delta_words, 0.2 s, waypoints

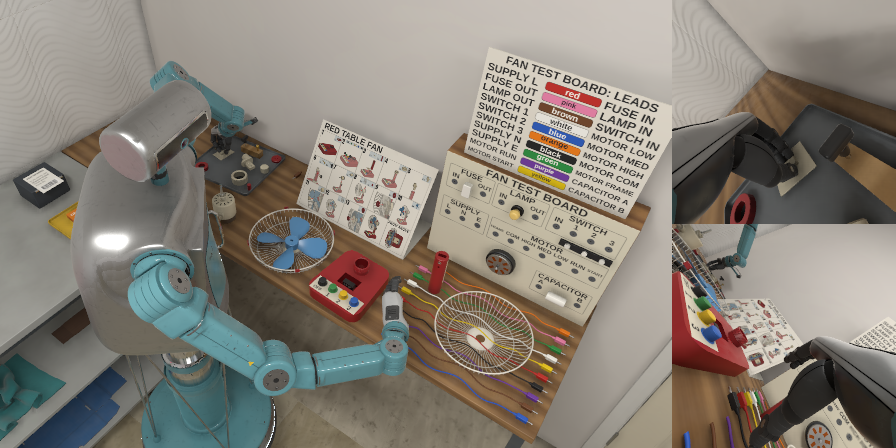R 191 1189 879, 30 70 64, -11 -65 76, 96, tips 15 -12 123, 21 106 124, 4 106 125. L -386 1257 1619, 0 100 0, 75 0 -66, 8, tips 15 -38 124, 21 -60 125, 4 -60 125. Base. Camera 1281, 2 71 70, 100 -2 0

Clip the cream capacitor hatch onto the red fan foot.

R right 0t500500500i500500500 L right 10 up 40 near 10 tipaway 0 close 8t500492498i500505499m500504499 B500501500
